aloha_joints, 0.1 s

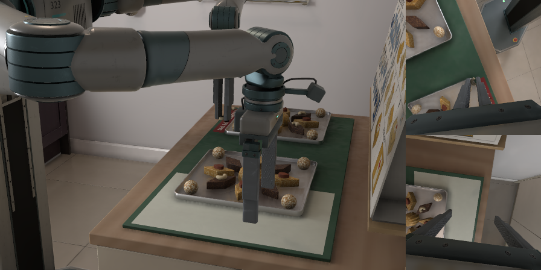R joints 89 44 -92 93 -91 87 -130, 651 -275 94, 1 0 -100, -1 -100 0, 128. L joints 96 54 -107 134 83 -79 -24, 437 247 66, 0 0 -100, -97 25 0, 17. Torso joints 663. Base. Camera 816 -1118 518, -29 90 -34, 95 31 0
[1.675, 0.936, -1.875, 2.346, 1.456, -1.372, -0.411, 0.14, 1.555, 0.761, -1.607, 1.628, -1.592, 1.518, -2.266, 1.00, 0.663, 0.000, 0.000, 0.000]

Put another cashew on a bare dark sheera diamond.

[1.670, 0.789, -1.858, 2.277, 1.480, -1.363, -0.788, 0.12, 1.557, 0.762, -1.606, 1.631, -1.590, 1.519, -2.265, 1.00, 0.661, 0.000, 0.000, 0.000]
